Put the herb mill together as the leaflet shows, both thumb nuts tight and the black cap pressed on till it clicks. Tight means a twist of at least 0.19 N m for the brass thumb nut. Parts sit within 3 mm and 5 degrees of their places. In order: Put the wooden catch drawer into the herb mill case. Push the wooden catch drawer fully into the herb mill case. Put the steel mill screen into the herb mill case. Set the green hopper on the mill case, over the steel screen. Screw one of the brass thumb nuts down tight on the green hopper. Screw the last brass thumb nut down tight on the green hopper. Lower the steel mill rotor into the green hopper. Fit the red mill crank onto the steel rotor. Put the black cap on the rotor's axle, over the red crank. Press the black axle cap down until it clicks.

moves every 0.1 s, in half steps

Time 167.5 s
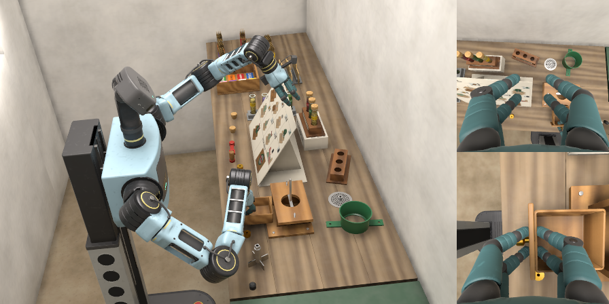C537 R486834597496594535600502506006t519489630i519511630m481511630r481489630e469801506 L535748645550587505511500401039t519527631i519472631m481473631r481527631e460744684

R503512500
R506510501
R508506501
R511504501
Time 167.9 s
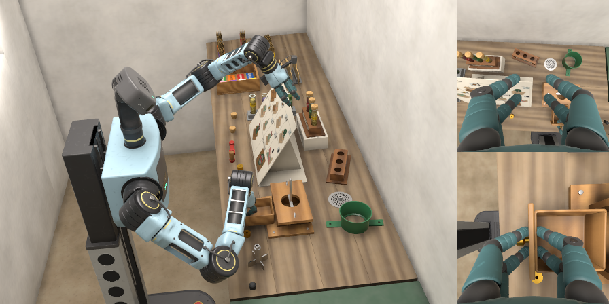C537 R486835598496594535600502506006t519489630i519511630m481511630r481489630e469802507 L535748645550587505511500401039t519527631i519472631m481473631r481527631e460744684

R513502500
R513500500
R513500500
R513500500
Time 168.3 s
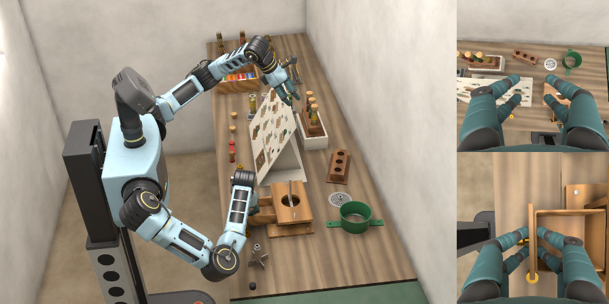C537 R489835598496594535600502506006t519489630i519511630m481511630r481489630e469801507 L535748645550587505511500401039t519527631i519472631m481473631r481527631e460744684

R513500500
R513500500
R513502500
R513502500
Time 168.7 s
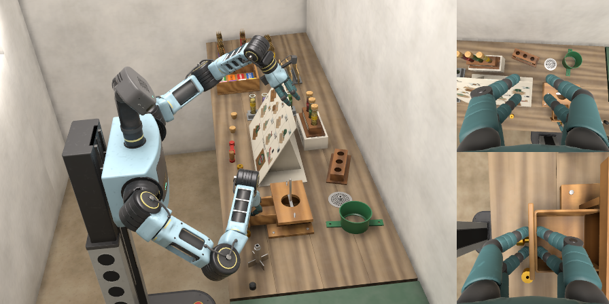C537 R491835598496594535600502506006t519489630i519511630m481511630r481489630e470801508 L535748645550587505511500401039t519527631i519472631m481473631r481527631e460744684

R511502501
R511500501
R511500501
R513500500
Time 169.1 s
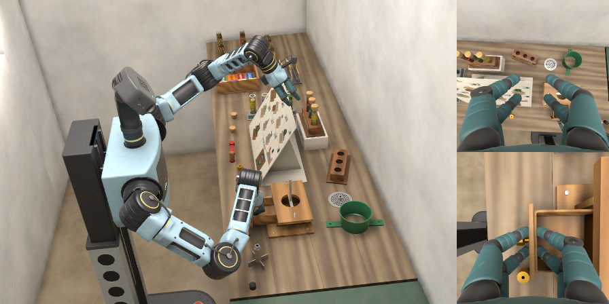C537 R493835598496594535600502506006t519489630i519511630m481511630r481489630e471800508 L535748645550587505511500401039t519527631i519472631m481473631r481527631e460744684

R513500500
R513502500
R513502500
R511502501
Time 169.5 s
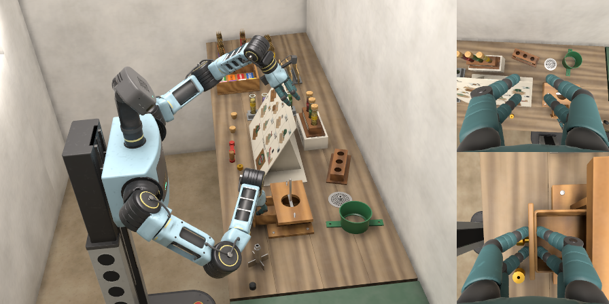C537 R496835598496594535600502506006t519489630i519511630m481511630r481489630e471799509 L535748645550587505511500401039t519527631i519472631m481473631r481527631e460744684

R511500501
R513500500
hold
hold
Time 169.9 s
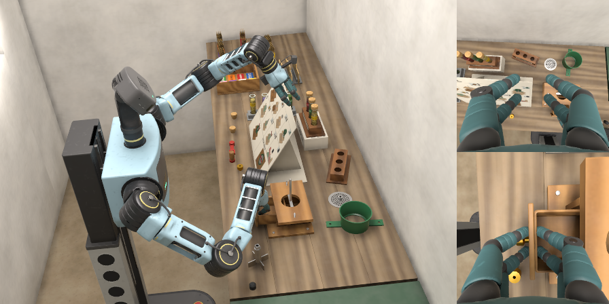C537 R498835598496594535600502506006t519489630i519511630m481511630r481489630e472799509 L535748645550587505511500401039t519527631i519472631m481473631r481527631e460744684

R500502500
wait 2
Rt500509496i500482491m500482491r500517492
R499498498t500502499i500496498m500496498r500504498
R499480498t500499500i500502500m500502500r500498500
R499458498t500497500i500504500m500504500r500497500
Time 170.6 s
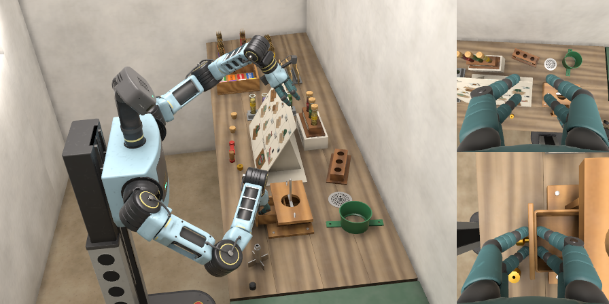C537 R498834598496594535600502506009t519488630i519513630m481513630r481488630e472799510 L535748645550587505511500401039t519527631i519472631m481473631r481527631e460744684

R494442499502508499500t500496500i500504500m500504500r500496500e508488504
R490436498503516497500i500502500e506492501
R483452496504528499500i500503500m500502500r500497500
R479472494506536498500t500498500m500502500r500497500
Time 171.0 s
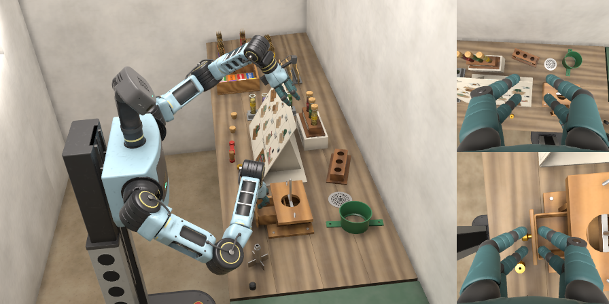C537 R497825598500593537600501498016t519484630i519516630m481516630r481484630e473797509 L535748645550587505511500401039t519527631i519472631m481473631r481527631e460744684

R476490494506544498500t500498501i500503501m500502501r500498501
R475498492506546495500t500498501r500498501
R474502493507548496500
R474502493507546496500m500501500
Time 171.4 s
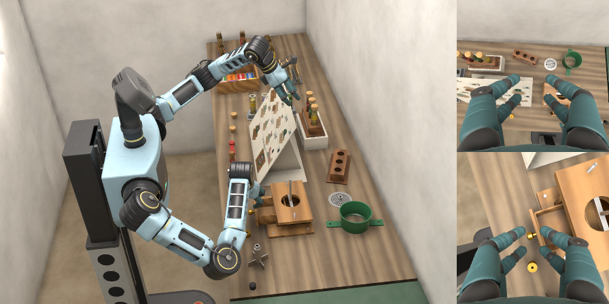C537 R494823597511592539596499473021t519482631i519519631m481518631r481481631e471800506 L535748645550587505511500401039t519527631i519472631m481473631r481527631e460744684

R475504492507548496500
R475504492506548495500
R474504493506548495500
R475502495506546495500
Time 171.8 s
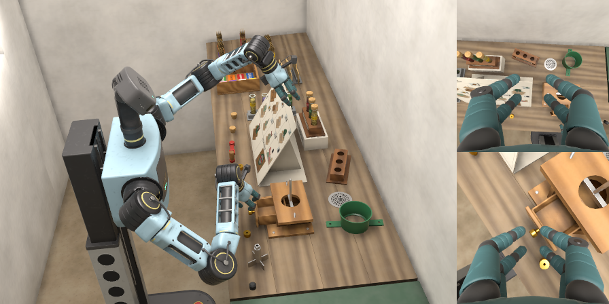C537 R490824596524590537586499448021t519482631i519519631m481519631r481481631e468803505 L535748645550587505511500401039t519527631i519472631m481473631r481527631e460744684

R475504495506546495500
R475504495507546496500e497506505
R475514495507546496500e504498505
R478524495506544495500e508492501
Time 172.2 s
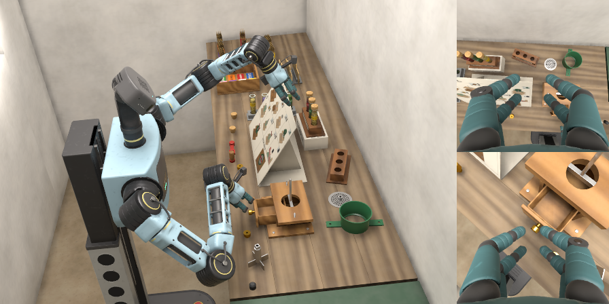C537 R487824595534588534571499430021t519482631i519519631m481519631r481481631e466805506 L534748645550587505511500401039t519527631i519472631m481473631r481527631e460744684

R485546494505534496500e511486494
R495564497502522499500e505490488
R512562498e501494486
R528546500
